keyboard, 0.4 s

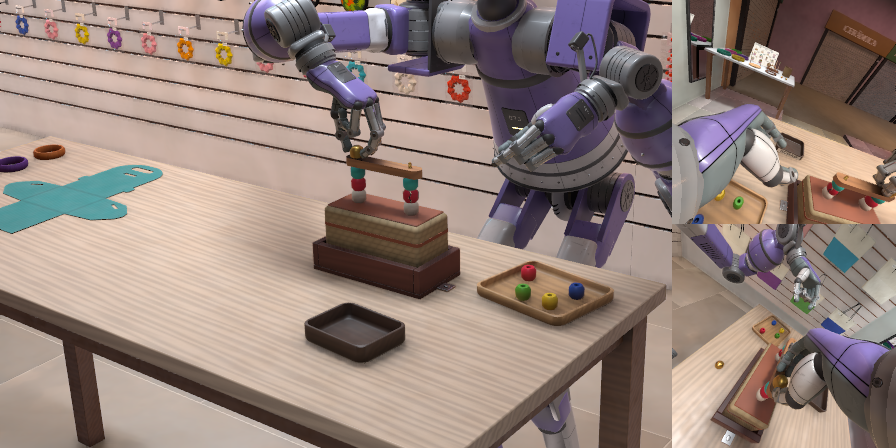R 7 531 1696, 0 100 1, 79 0 -62, 25, tips 15 28 124, 24 67 125, 6 68 125, -10 42 57. L 219 510 1557, -78 57 25, 30 0 95, 22, tips 15 -21 125, 15 -73 125, 6 -44 74, -10 -40 66. Base. Camera 736, -2 36 93, 100 5 0

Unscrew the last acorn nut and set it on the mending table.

R> d1 e37 z4 thumb 0 -3 1 ring 0 -1 5
